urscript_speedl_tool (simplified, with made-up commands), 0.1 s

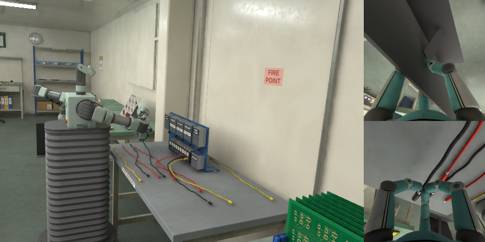R -290 593 2302, -6 99 11, -90 0 -44, 3, tips 0 -13 133, 7 5 132, -5 5 131. L -1014 599 2602, -12 97 23, 42 25 -87, 0, tips 0 7 146, 5 -6 146, -4 -6 145. Base. Camera 650, 1 18 98, 100 -6 0

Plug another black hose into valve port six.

right: speedl(in_tool([0.129, -0.022, -0.087, 0.07, -0.04, 0.60]), a=5)
right: rq_move(255)
right: set_thumb([0.000, 0.000, 0.000])
right: set_index([0.000, 0.000, 0.000])
right: set_middle([0.000, 0.000, 0.000])
left: speedl(in_tool([0.000, 0.000, 0.000, 0.00, 0.00, 0.00]), a=5)
left: rq_move(152)
left: set_thumb([0.000, 0.000, 0.000])
left: set_index([0.000, 0.000, 0.000])
left: set_middle([0.000, 0.000, 0.000])
set_base([0.000, 0.000, 0.00])
